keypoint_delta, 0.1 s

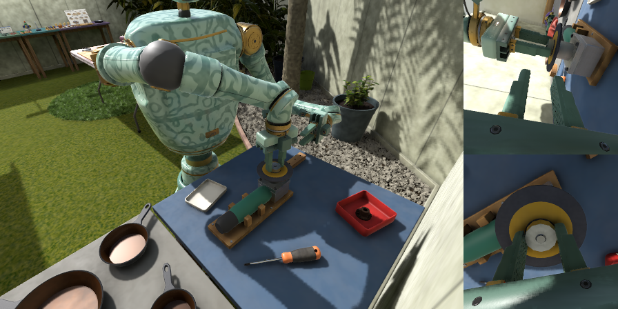R 108 455 571, 0 100 0, 88 0 47, 34. L 224 445 697, -67 0 -74, -1 100 0, 26. Base. Camera 585, -3 58 81, 100 5 0

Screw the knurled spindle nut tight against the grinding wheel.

R500501501527501523471501473 L500500500 B500500500
